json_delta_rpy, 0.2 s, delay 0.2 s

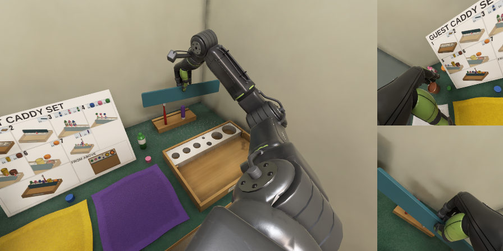R 486 -552 241, 3 -1 -100, 94 -33 3, 2, tips 13 38 124, 20 56 126, 4 55 125, -12 54 122, -26 50 109. L 557 90 238, 0 0 -100, -100 0 0, 96, tips 15 12 123, 21 -106 124, 4 -106 125, -13 -107 122, -28 -104 102. Base. Head -52 40. Camera 75 -70 572, 47 -60 -65, -79 -62 0

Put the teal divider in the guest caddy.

{"right": {"position": {"x": -33.5, "y": 8.0, "z": -3.9}, "rotation": {"roll": -0.6, "pitch": -0.7, "yaw": 2.9}, "grip": 0.00, "thumb": {"thumb_x": 1.1, "thumb_y": -0.1, "thumb_z": -0.4}, "index": {"index_x": 0.7, "index_y": 2.3, "index_z": 1.4}, "little": {"little_x": -1.2, "little_y": 0.7, "little_z": 0.0}}}
